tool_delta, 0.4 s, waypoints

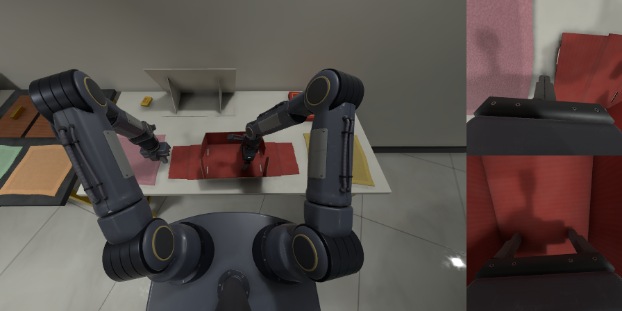R 46 759 426, -20 98 -1, -4 0 100, 100. L -325 756 410, 9 100 0, 99 -9 4, 0. Base. Head 0 60. Camera 775, 0 87 50, 100 0 0

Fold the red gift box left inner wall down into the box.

R498499512500501500500 L502506507510500500505 B500500500 E500500
